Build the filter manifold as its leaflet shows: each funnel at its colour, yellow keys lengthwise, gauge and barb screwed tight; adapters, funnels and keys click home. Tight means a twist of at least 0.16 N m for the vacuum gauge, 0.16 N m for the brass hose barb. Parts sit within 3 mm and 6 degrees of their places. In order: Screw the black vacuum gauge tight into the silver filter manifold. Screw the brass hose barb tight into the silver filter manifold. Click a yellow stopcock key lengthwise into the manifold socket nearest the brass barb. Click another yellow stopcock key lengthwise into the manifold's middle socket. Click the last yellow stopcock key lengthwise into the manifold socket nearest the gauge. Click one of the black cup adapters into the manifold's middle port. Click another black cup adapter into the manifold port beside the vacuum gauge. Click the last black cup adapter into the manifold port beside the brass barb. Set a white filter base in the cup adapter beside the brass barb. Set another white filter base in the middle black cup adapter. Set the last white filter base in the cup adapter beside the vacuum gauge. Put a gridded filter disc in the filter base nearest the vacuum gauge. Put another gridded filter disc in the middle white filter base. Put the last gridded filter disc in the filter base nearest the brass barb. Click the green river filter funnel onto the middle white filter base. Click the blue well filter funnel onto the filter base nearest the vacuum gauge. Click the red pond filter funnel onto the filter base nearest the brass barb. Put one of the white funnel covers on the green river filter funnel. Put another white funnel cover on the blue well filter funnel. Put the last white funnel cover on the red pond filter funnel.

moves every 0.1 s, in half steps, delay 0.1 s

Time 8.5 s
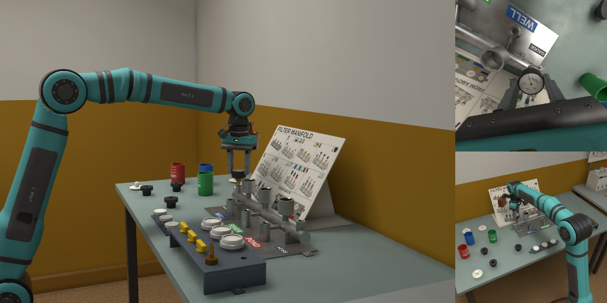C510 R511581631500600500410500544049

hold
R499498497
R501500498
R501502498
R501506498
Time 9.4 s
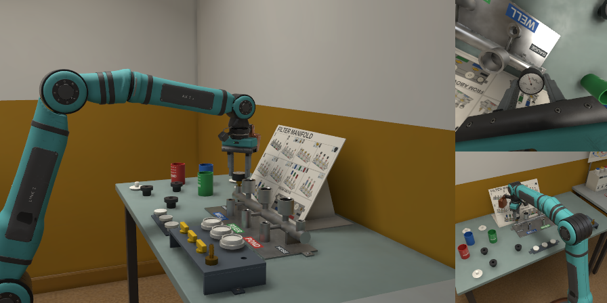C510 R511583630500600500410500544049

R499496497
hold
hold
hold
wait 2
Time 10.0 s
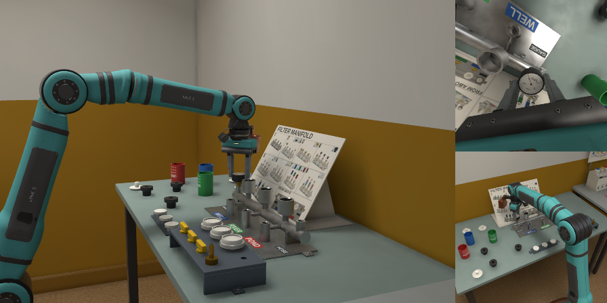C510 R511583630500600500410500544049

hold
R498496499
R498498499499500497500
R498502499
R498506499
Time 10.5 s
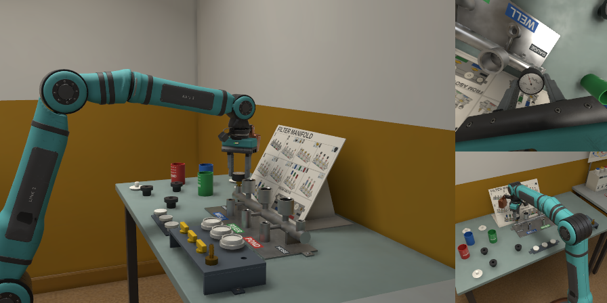C510 R511583630500600500410500544049

R498510499
R498510499
hold
R498498499
hold
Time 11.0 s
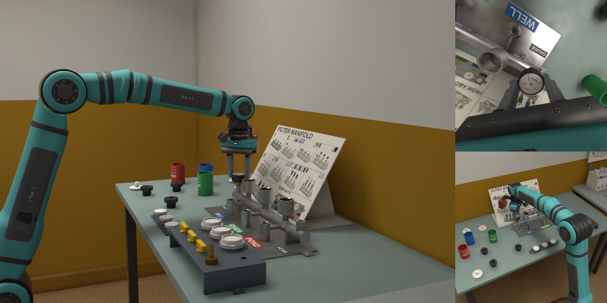C510 R511584630500600500410500545049

hold
hold
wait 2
R499498497502544501500
R500498500502588501500
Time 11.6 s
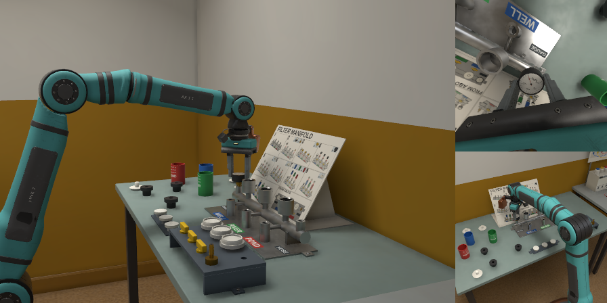C510 R511584630500600500413500549049

R500498500503620499500
R498498499501626498500
R498498499501628498500
R498498499500630500500
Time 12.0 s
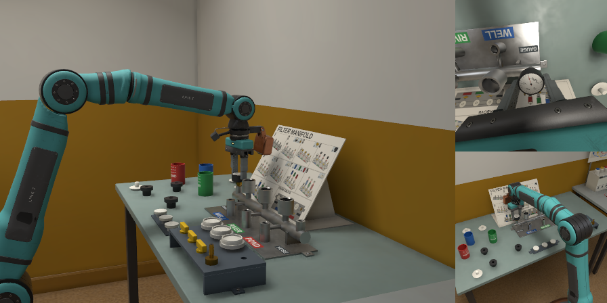C510 R511584630500600500469500595049

R498498499500630500500
R499498497500630500500
R499498497498628499500
R499498497498628499500
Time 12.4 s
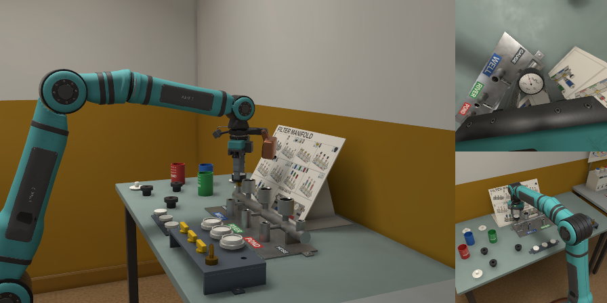C510 R511584630500600500546500589049

R498498499498628499500
R498498499498630499500
R498498499500630500500
R499498497500630500500
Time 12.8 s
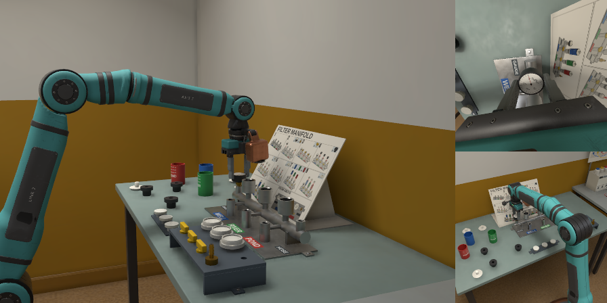C510 R511584630500600500596500530049

R499498497500630500500
R499498497500630500500
R498498499500628500500
R498498499500622500500
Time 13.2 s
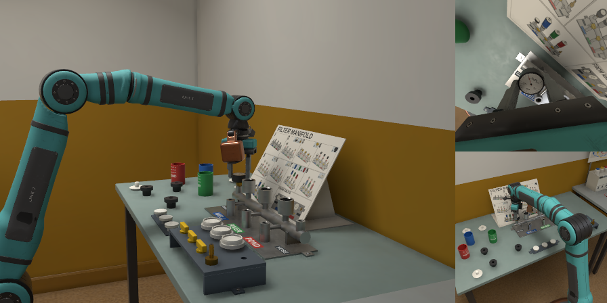C510 R511584630500600500588500453049

R498498499500586500500
hold
hold
hold
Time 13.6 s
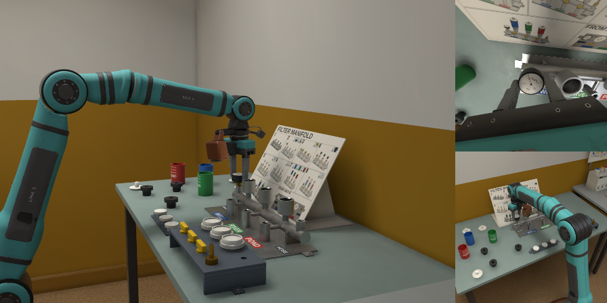C510 R511584630500600500565500424049

hold
R499498497500500500510
hold
hold
hold
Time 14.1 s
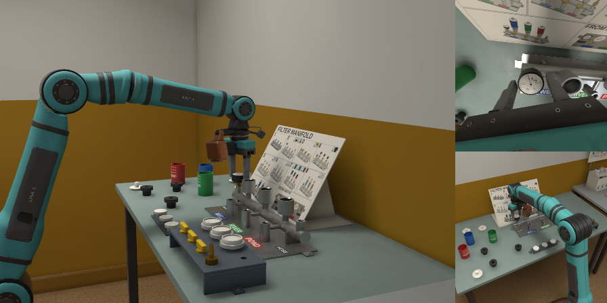C510 R511584630500600499565500424059

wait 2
R498496499500478500500
R498496499500436500500
R498498499500398500500
R498498499500378500500
R498498499500374500500
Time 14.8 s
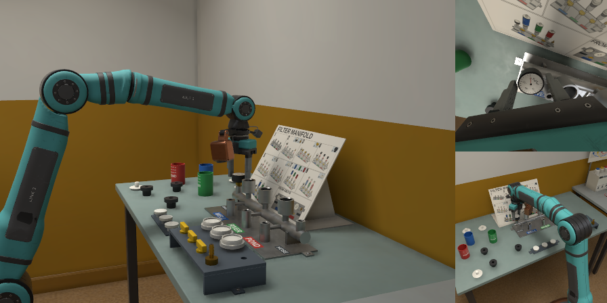C510 R511584630500600499589500455059

R498496499500372500500
R498496499500372500500
R499498497500372500500
R499498497501374498500
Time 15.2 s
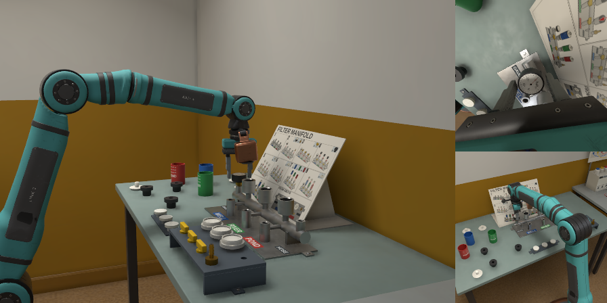C510 R511584630500600499595500531059

R499498497501374498500
R498496499501374498500
R498496499500374500500
R498498499500374500500
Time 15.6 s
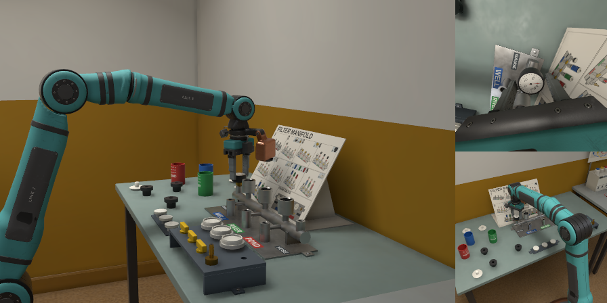C510 R511584630501600500547500588059

R498498499500374500500
R498498499500372500500
R498496499500372500500
R498498499502372501500
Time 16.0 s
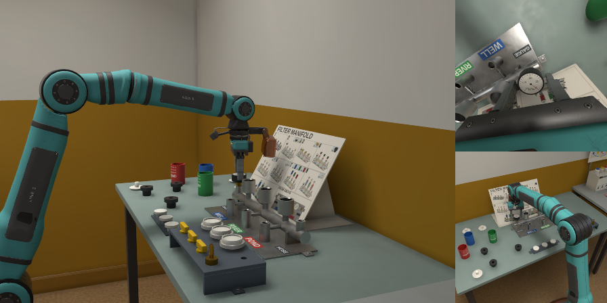C510 R511584631500600500471500596059

R499498497502374501500
R499498497502374501500
R499496497500374500500
R496496498500374500500
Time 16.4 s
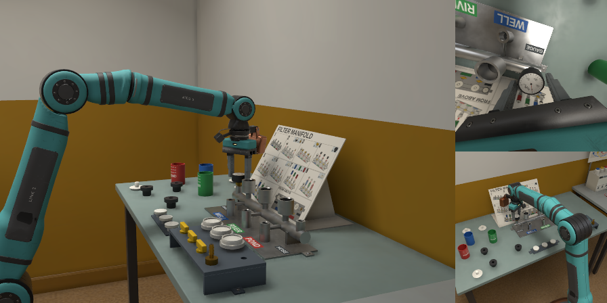C510 R511584630500600500413500548059

R496496498500374500500
R498498499502374501500
R498498499502372501500
R499498497500372500500
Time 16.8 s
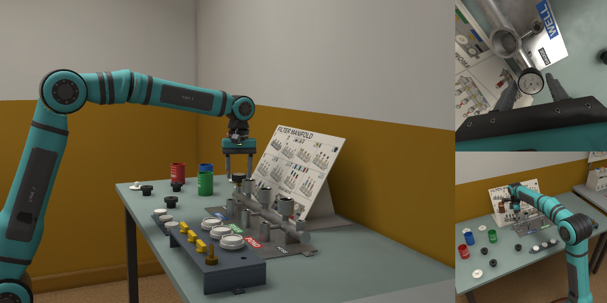C510 R511584630500600500404500474059

R499498497500374500500
R498496499500374500500
R498498499500374500500
R498498499500384500500
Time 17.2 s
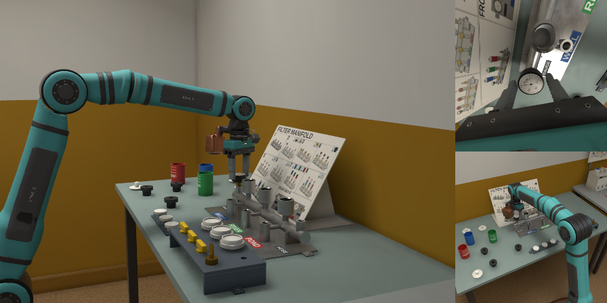C510 R511584630499600500450500414059

R499498497500406500500
R498496499500436500500
hold
R498496499500488500500
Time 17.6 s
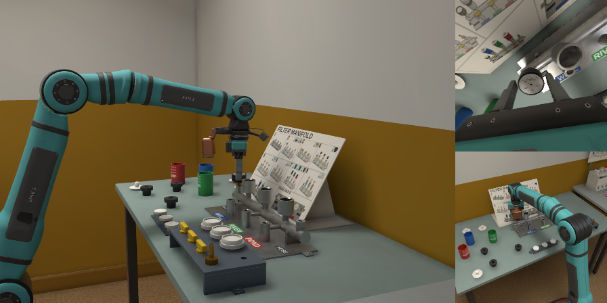C510 R511584630499600500501500400059

hold
hold
hold
R496498498500500500486
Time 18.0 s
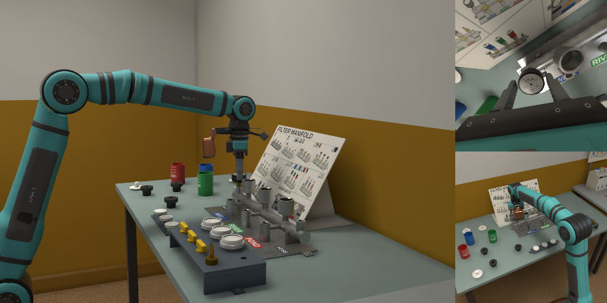C510 R511584630499600500504500400059

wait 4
R499496497500500500495
hold
hold
R498498499500546500500
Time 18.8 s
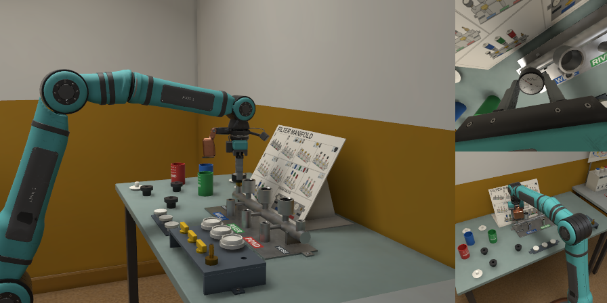C510 R511584630499600500504500400049

R498498499500590500500
R498498499500624500500
R498498499500630500500
R498498499500630500500
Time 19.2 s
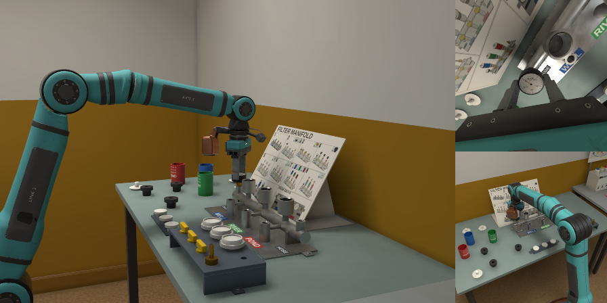C510 R511584630499600500445500416049

R498498499500632500500
R498498499500632500500
R498498499500632500500
R499498497500630500500
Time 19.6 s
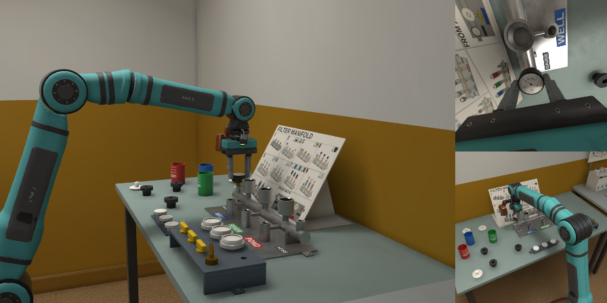C510 R511584630500600501402500482049

R499498497500630500500
R498498499500632500500
R498498499500632500500
R498498499500632500500
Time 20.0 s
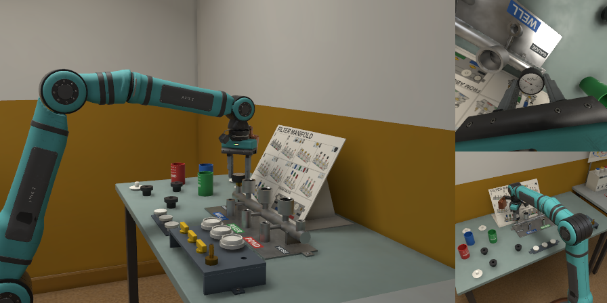C510 R511584630500600500418500558049

R498498499500632500500
R498498499500632500500
R498498499500632500500
R498498499500630500500
